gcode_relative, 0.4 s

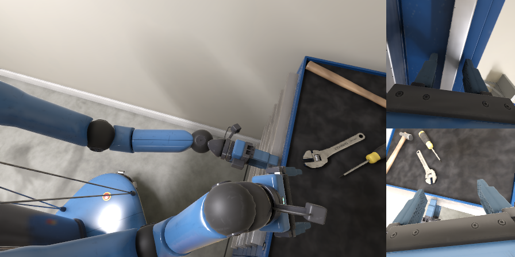R 702 -272 1140, 70 -6 -71, -28 -94 -20, 94. L 766 -139 915, 78 -62 -7, 5 -4 100, 48. Camera 493 -302 1700, 11 42 -90, 94 -35 -5

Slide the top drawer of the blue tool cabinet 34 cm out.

T1 G91 G1 X0.0 Y-0.1 Z0.0
T2 G91 G1 X0.5 Y-0.1 Z-0.3 A0.0 B0.0 C0.0 S10.4
